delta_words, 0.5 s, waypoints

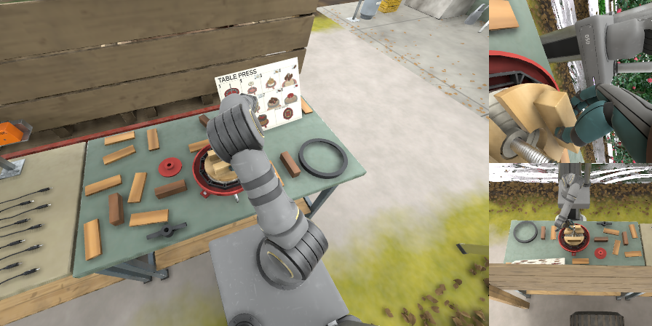R -50 597 418, -53 84 -4, 31 15 -94, 23, tips 13 23 104, 21 58 105, 6 58 105. Base. Camera 747, 0 82 57, 100 0 0

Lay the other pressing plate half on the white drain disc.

R left 2 down 24 away 9 tipnear 1 cw 1 close 15t501522493i498488497m499488496 B500500500
